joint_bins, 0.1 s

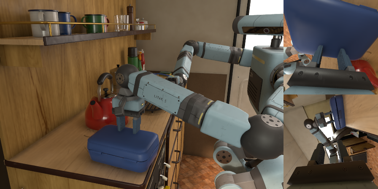R joints 99 5 -108 97 -44 -16 -121, 522 249 934, 18 98 -10, -10 -8 -99, 40. L joints 73 65 -60 89 83 -104 -75, 605 535 890, 0 0 -100, 99 -12 0, 44. Torso joints 98. Camera 381 1182 1212, 25 -92 -29, -96 -27 0

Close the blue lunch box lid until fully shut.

128 128 128 128 128 128 128 108 127 128 128 128 128 129 128 120 128
